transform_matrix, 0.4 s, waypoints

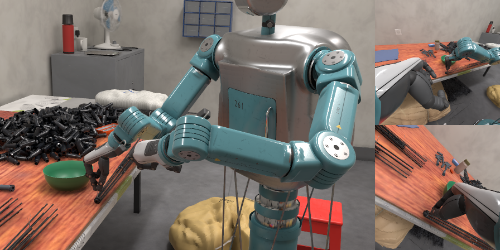R 558 -174 51, 0 0 -100, 60 -80 0, 0, tips 15 41 125, 17 51 126, 6 44 74. L 532 102 193, -52 -48 -71, -65 76 -3, 24, tips 16 -20 107, 16 -75 108, 6 -43 74. Camera 1037 902 553, -57 -78 -26, -81 58 4
right matrix: 0.799 0.602 0.001 0.558 0.602 -0.799 -0.002 -0.174 0.000 0.002 -1.000 0.051; gripper: 0.000; thumb: 0.015 0.041 0.125; index: 0.017 0.051 0.126; middle: 0.006 0.044 0.074
left matrix: -0.556 -0.651 -0.517 0.532 -0.446 0.758 -0.476 0.102 0.702 -0.034 -0.712 0.193; gripper: 0.024; thumb: 0.016 -0.020 0.107; index: 0.016 -0.075 0.108; middle: 0.006 -0.043 0.074

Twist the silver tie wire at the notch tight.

right matrix: 0.652 0.758 0.002 0.558 0.758 -0.652 -0.002 -0.173 0.000 0.003 -1.000 0.051; thumb: 0.016 0.053 0.121; index: 0.018 0.039 0.122; middle: 0.006 0.044 0.069
left matrix: -0.556 -0.651 -0.517 0.532 -0.446 0.758 -0.475 0.102 0.702 -0.034 -0.712 0.192; gripper: 0.025; thumb: 0.016 -0.019 0.107; index: 0.016 -0.074 0.107
